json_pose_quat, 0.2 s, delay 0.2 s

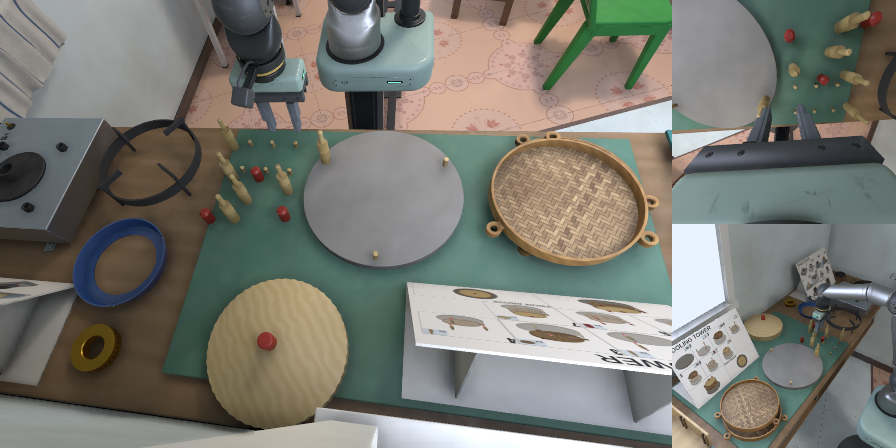R 510 -74 180, 0 0 -100, 0 -100 0, 36. Camera 954 124 668, -45 -15 -88, -11 99 -11
{"arm": {"position": [0.510, -0.074, 0.180], "rotation": [0.001, -1.000, 0.000, 0.000], "gripper": 0.036}}

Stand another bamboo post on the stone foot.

{"arm": {"position": [0.557, -0.153, 0.167], "rotation": [0.000, -1.000, 0.000, 0.000]}}
